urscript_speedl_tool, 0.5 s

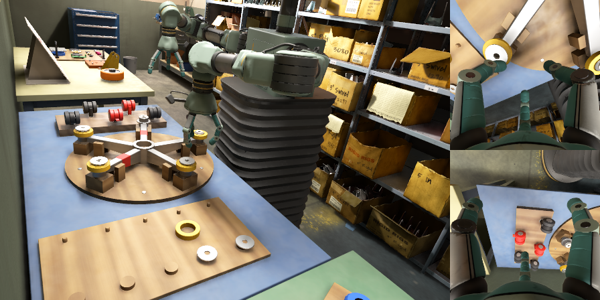R -225 302 1420, 0 100 0, 10 0 -99, 142, tips 0 -82 147, 71 41 147, -71 41 147. L -37 379 871, 0 100 0, -51 -1 86, 70, tips 0 43 147, 37 -22 146, -37 -22 146. Base. Camera 523, 5 42 91, 99 -12 0

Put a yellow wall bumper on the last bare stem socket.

speedl(in_tool([0.000, 0.001, 0.000, 0.00, 0.00, 0.00]), a=5) # right
rq_move(0) # right
set_thumb([0.000, 0.000, 0.000]) # right
set_index([0.000, 0.000, 0.000]) # right
set_middle([0.000, 0.000, 0.000]) # right
speedl(in_tool([0.113, -0.201, 0.032, 0.00, 0.00, 0.00]), a=5) # left
rq_move(128) # left
set_thumb([0.000, 0.000, 0.000]) # left
set_index([0.000, 0.000, 0.000]) # left
set_middle([0.000, 0.000, 0.000]) # left
set_base([0.000, 0.000, 0.000])
